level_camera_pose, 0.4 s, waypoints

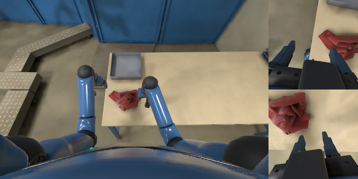R 62 740 362, -8 99 13, 98 5 18, 48. L -239 702 429, 0 97 24, 100 0 0, 94. Base. Head 0 60. Camera 1685, 0 87 50, 100 0 0
R516685341492599513598505518048 L440675357500597524600500500094 B500500500 E500500

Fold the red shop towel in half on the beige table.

R494688337489599509597508524048 E499500
